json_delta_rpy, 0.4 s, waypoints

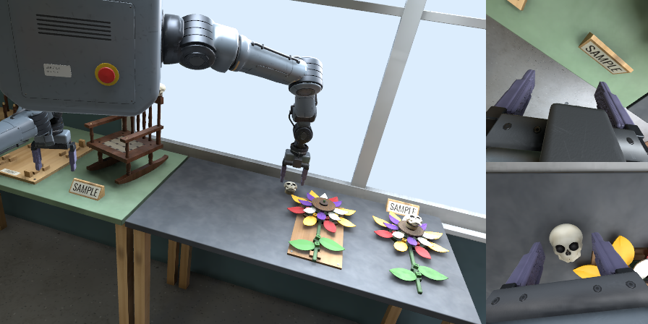R 309 -683 56, 0 0 -100, -27 -96 0, 72. L 250 169 123, 0 0 -100, 0 -100 0, 94. Base. Camera -874 -181 739, 87 -21 -45, -17 -98 13

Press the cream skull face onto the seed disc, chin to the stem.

{"right": {"position": {"x": -0.2, "y": 1.3, "z": -31.7}, "rotation": {"roll": 0.0, "pitch": 0.0, "yaw": 0.2}}, "left": {"position": {"x": 0.1, "y": 0.2, "z": 0.1}}, "base": {"forward": 0.0, "left": -0.3, "turn_left": 0.0}}
